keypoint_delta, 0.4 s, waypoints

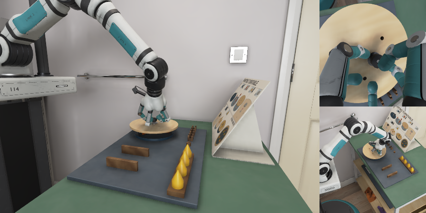R -30 206 745, -6 86 50, 100 3 7, 40, tips 0 -22 143, 26 -9 108, 20 28 149, -16 22 109, -26 -8 109. Base. Camera 288, 0 19 98, 100 0 0

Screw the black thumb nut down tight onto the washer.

R500461517501522451506512478t500502499i500500500m501502500r500500500l501500500
